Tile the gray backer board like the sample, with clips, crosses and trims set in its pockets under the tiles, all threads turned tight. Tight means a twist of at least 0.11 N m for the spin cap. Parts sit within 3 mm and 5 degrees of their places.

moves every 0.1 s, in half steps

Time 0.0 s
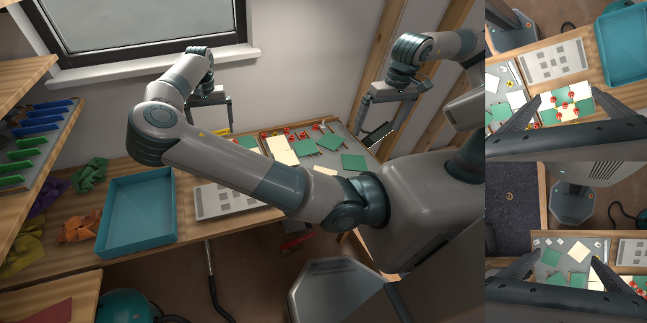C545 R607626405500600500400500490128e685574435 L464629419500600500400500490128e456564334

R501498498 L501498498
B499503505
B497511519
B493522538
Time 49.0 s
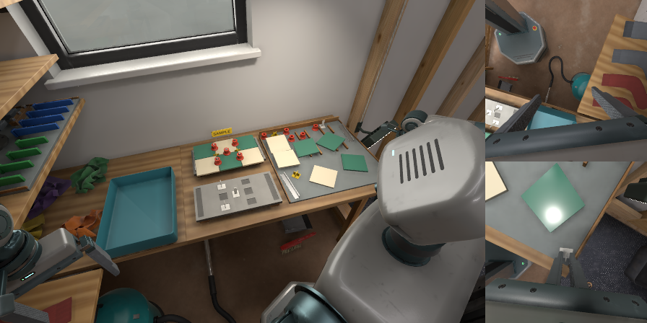C545 R651698422500600500583500555015e707616360 L408629284500600500424500435128e435562204

R500500498500500500485
hold
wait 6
R499500496
hold
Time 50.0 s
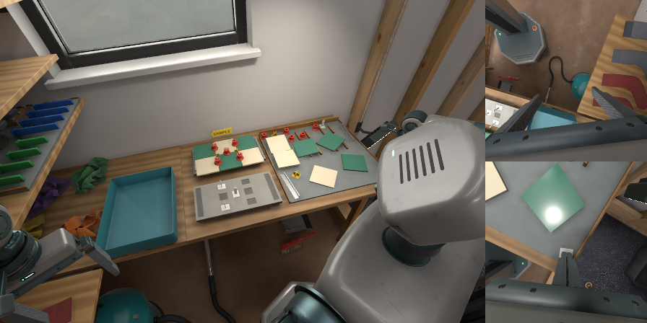C545 R651698422500600500583500555001e707616360 L408629284500600500424500435128e435562204

hold
hold
R501472498
R501440498
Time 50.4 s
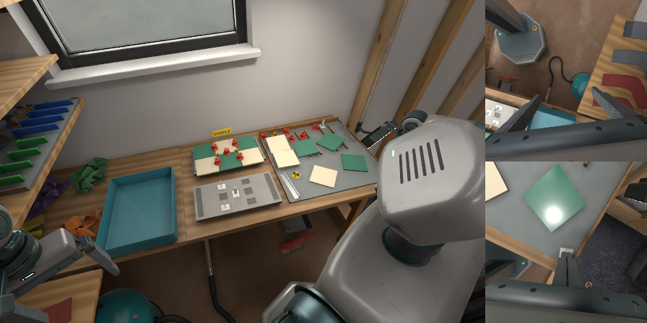C545 R651696422500600500583500555001e707616360 L408629284500600500424500435128e435562204

R498398499e502494491 Le500500498
R489376498e500494500 Le500500498
R458382496500502502500e493496524
R422404494500506502500e486494555
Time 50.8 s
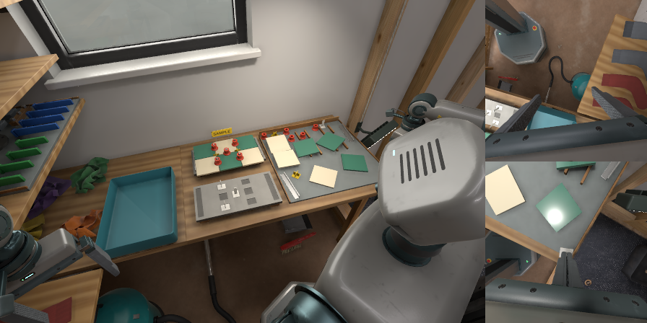C545 R648678421499600500584500555001e707615360 L408629284500600500424500435128e435562204

R387440490500508502500e472494589
R364470489500508502500e461498612
R354490489500508502500
R349496488501510504500
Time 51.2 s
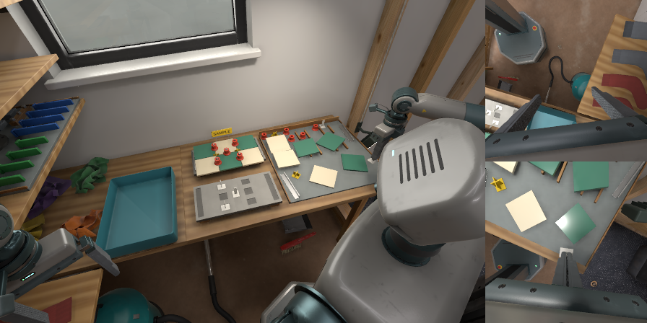C545 R626673420499600501586500551001e702614375 L408629284500600500424500435128e435562204

R349498488503510503500
R349498486503510503500
R350498484503510503500
R350498482501510504500
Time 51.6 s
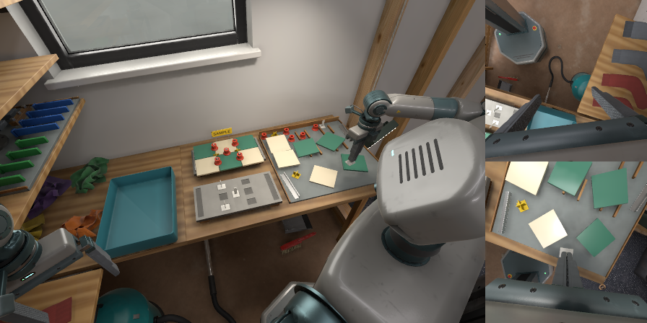C545 R602673418498600503589500546001e688614398 L408629284500600500424500435128e435562204

R351498477501510506500
R350498474501510506500
R351498469501510506500e353502617 Le498500500
R354498464501510504500
